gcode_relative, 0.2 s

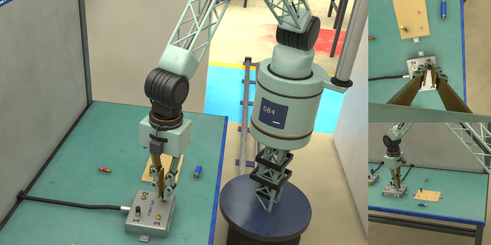R 904 15 963, 0 0 -100, -20 98 0, 12. Base. Camera 1625 582 1771, -69 -49 -53, -60 80 5

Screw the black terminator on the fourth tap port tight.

G91 G1 X0.0 Y0.0 Z0.0 A0.0 B0.0 C8.4 S27.2
